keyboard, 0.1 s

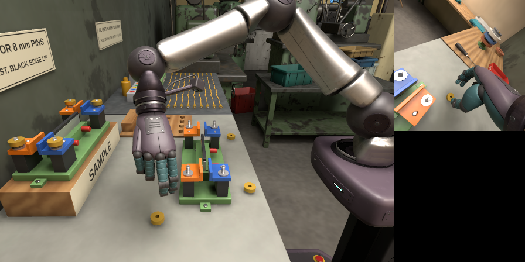R -60 306 397, 0 100 0, 23 0 -97, 38, tips 15 20 124, 23 72 125, 6 73 125, -10 40 66, -22 39 59. Base. Camera 408, 0 44 90, 100 -1 0

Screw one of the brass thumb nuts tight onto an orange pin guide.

> a3 f11 s2 x6 thumb 0 1 0 index 0 -1 0 middle 0 -2 -1
